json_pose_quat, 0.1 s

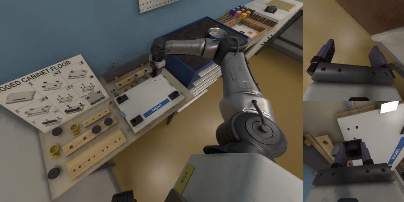R 490 -467 956, 0 0 -100, -97 26 0, 37. L 78 362 393, -31 44 -84, 93 31 -19, 94. Base. Head -51 62. Camera 200 -50 1470, 30 -37 -88, -78 -63 0
{"right": {"position": [0.490, -0.467, 0.956], "rotation": [0.001, -0.608, 0.794, 0.001], "gripper": 0.037}, "left": {"position": [0.078, 0.362, 0.393], "rotation": [0.267, -0.582, -0.764, -0.082], "gripper": 0.094}, "base": [0.000, 0.000, 0.000], "head": [-0.893, 1.081]}

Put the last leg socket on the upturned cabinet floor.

{"right": {"position": [0.489, -0.468, 0.949], "gripper": 0.000}, "head": [-0.891, 1.081]}
